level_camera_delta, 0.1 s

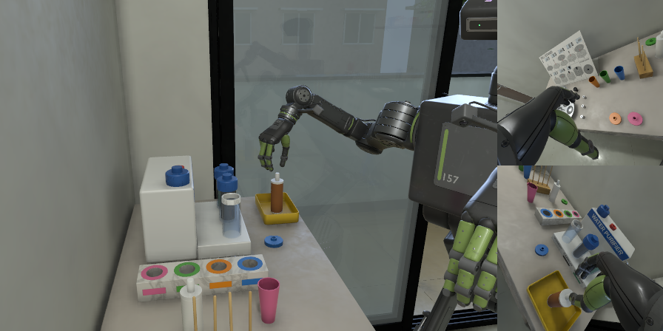R 83 380 1147, 1 100 0, -79 1 -61, 37, tips 15 21 125, 24 73 126, 6 73 125, -10 41 61, -22 40 55. L 280 276 416, 0 100 0, 79 0 61, 96, tips 15 12 123, 21 -106 124, 4 -106 125, -13 -107 122, -28 -104 102. Base. Camera 553, 0 32 95, 100 0 0

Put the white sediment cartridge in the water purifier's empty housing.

R485486456500500500499t500500500i500500500m500501500r500500501l501500502 L500500500500500500500 B500500500
